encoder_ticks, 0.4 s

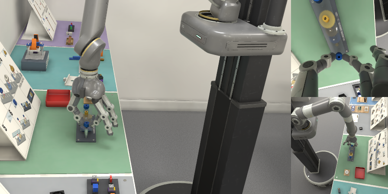R joints 15 59 16 114 -65 18 -101, 506 -3 836, 0 0 -100, -85 52 0, 16, tips 0 -22 175, 30 95 176, 0 17 177, -30 95 177. Torso joints 935. Camera 749 1143 1502, -33 -84 -43, -94 33 10
2217,2721,2224,3344,1313,2250,904,16,0,-22,175,30,95,176,0,17,177,-30,95,177,935

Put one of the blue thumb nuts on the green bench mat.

2313,2748,2326,3346,1137,2342,426,1,0,-13,172,30,94,176,0,2,172,-30,94,177,936
